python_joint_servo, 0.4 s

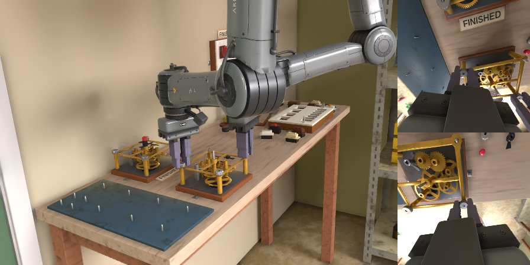R joints -15 13 -48 106 34 -86 10, 231 -67 74, 0 0 -100, 9 -100 0, 19. L joints -4 3 -25 93 -28 -88 30, 349 69 74, 1 0 -100, -40 -92 0, 19. Torso joints 652. Base. Camera -260 836 455, 55 -78 -30, -82 -56 -6
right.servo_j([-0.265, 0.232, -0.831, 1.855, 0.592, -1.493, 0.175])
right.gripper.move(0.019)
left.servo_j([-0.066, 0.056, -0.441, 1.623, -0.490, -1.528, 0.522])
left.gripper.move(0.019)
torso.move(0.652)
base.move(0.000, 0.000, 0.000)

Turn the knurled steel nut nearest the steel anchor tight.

right.servo_j([-0.229, 0.137, -0.885, 1.779, 1.142, -1.468, 0.625])
right.gripper.move(0.000)
left.servo_j([0.010, 0.056, -0.402, 1.551, -0.970, -1.508, -0.003])
left.gripper.move(0.000)
